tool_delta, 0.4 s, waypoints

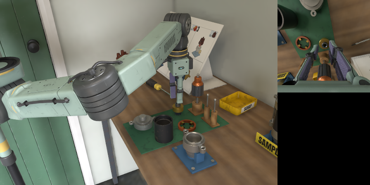R 102 416 746, 0 100 0, -12 0 99, 30. Base. Camera 497, -4 47 88, 100 9 0

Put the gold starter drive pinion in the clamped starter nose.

R500503518 B500500500
